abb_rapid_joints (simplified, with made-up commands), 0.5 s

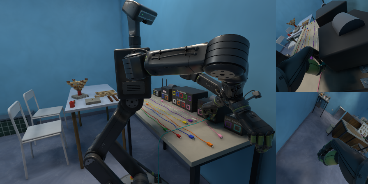R joints 99 44 -126 106 -123 90 -33, 482 -323 100, 12 -5 -99, 24 -97 8, 0, tips 16 42 124, 24 51 126, 6 48 125, -10 41 61, -21 40 55. L joints 76 -2 -106 56 -95 112 10, 465 81 45, 8 16 -98, 61 -79 -8, 9, tips 15 -37 124, 24 -62 126, 5 -60 125, -10 -43 56, -22 -42 51. Torso joints 428. Base. Camera 91 -815 444, -8 97 -24, 100 7 -5
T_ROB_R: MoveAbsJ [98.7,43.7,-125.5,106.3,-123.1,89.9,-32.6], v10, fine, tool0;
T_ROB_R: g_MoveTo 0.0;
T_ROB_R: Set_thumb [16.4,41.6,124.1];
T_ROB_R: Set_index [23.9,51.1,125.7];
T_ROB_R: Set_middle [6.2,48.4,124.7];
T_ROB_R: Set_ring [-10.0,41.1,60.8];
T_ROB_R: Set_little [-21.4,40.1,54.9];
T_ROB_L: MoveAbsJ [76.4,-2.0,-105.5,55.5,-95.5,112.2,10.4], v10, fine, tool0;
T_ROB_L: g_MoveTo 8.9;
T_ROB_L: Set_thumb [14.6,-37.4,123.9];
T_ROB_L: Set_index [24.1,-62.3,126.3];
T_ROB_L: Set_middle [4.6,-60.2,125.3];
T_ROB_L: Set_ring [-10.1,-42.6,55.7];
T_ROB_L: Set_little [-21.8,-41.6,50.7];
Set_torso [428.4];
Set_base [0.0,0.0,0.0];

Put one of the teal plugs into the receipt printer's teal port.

T_ROB_R: MoveAbsJ [98.5,43.4,-125.5,106.0,-123.0,89.8,-32.7], v10, fine, tool0;
T_ROB_R: Set_thumb [15.5,44.0,123.5];
T_ROB_R: Set_index [23.0,48.1,124.7];
T_ROB_R: Set_middle [6.2,47.9,124.6];
T_ROB_R: Set_ring [-10.1,41.3,60.7];
T_ROB_R: Set_little [-21.4,39.3,55.7];
T_ROB_L: MoveAbsJ [77.4,-1.5,-107.1,55.3,-95.3,110.8,9.8], v20, fine, tool0;
T_ROB_L: g_MoveTo 0.0;
T_ROB_L: Set_thumb [18.0,-60.2,114.1];
T_ROB_L: Set_index [21.7,-46.9,121.0];
T_ROB_L: Set_middle [5.3,-48.2,119.9];
T_ROB_L: Set_ring [-10.3,-42.9,55.4];
T_ROB_L: Set_little [-21.2,-41.2,51.0];
Set_base [0.2,0.0,0.0];
